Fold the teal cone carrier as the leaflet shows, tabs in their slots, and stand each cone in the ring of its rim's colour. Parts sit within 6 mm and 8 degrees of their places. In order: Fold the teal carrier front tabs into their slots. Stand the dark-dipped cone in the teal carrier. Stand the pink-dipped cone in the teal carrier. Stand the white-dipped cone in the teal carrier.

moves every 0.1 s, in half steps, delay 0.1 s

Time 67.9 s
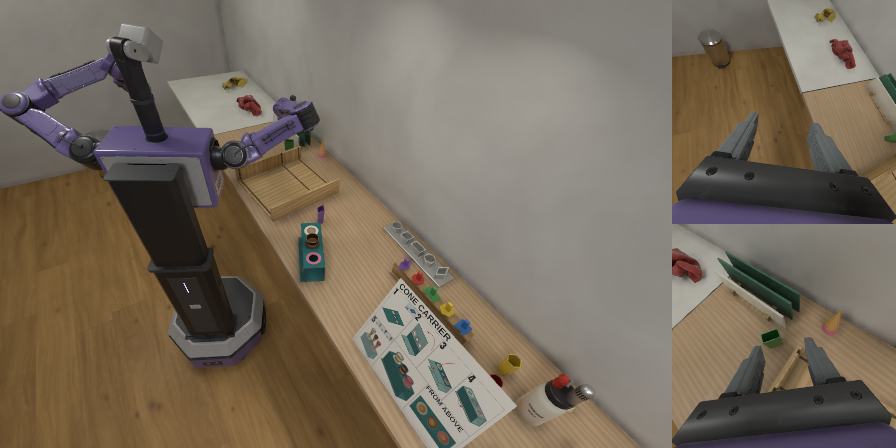C546 R458713633511574566599500484056e483645524 L295664597489572569599500516070e237648510

R607582524496524501500e487528538
R607582524496524501500e484532543
R605580524496524501500e481536546
R593570524498522500500e479538547
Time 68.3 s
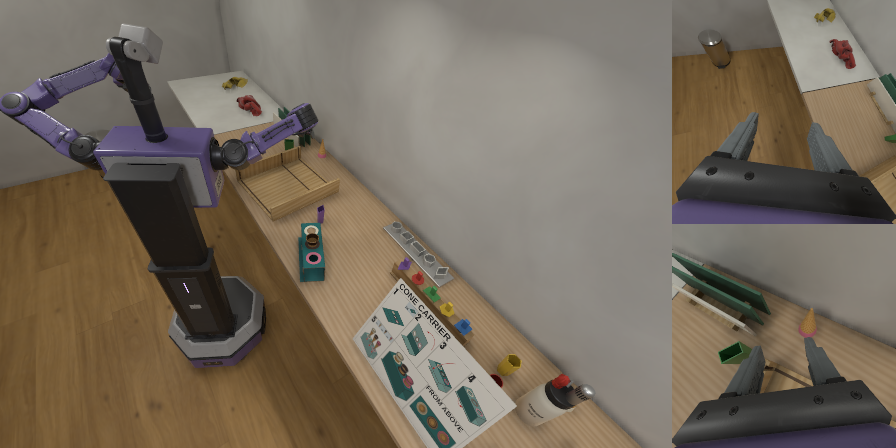C546 R480731638521576561595500468056e481650531 L295664597489572569599500516070e237648510

R575558520498518500500e479536540
R549536512498512500500e484524527
R524518506
hold
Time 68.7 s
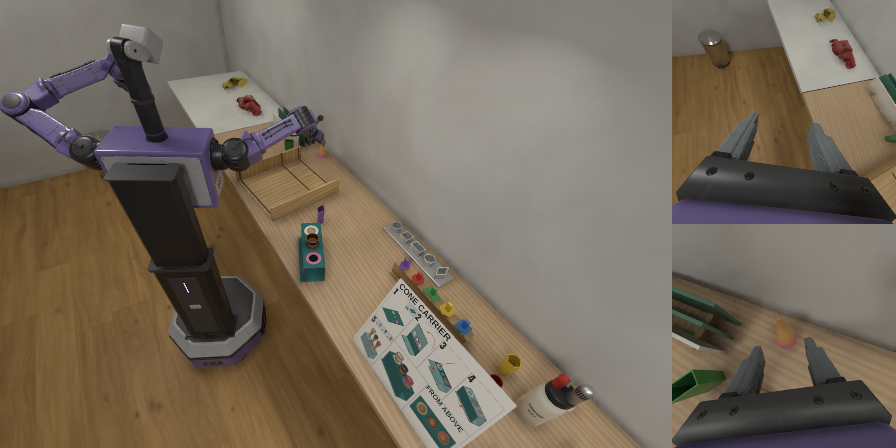C546 R495742641527578557590500457056e478656538 L295664597489572569599500516070e237648510

R500500502
hold
hold
hold
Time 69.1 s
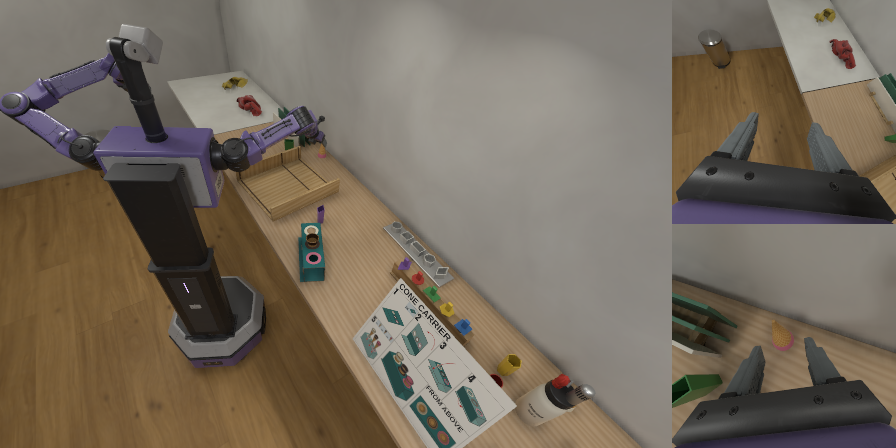C546 R496743642528578557590500456056e477657539 L295664597489572569599500516070e237648510

R500510506500500500497
R500522515
R501540527502500500497
R506552538
